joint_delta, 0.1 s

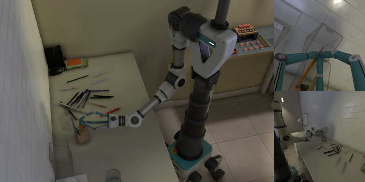R joints 0 -6 3 73 -130 -40 -143, 635 -293 191, 82 -56 10, -56 -83 -1, 1, tips 0 -9 199, 6 4 199, -4 4 199. Torso joints 495. Base. Camera 1093 722 1554, -44 -53 -72, -77 64 0

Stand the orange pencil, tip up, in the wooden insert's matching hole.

R503504497487497493510499t500505498i494496498m506495497 B500500500
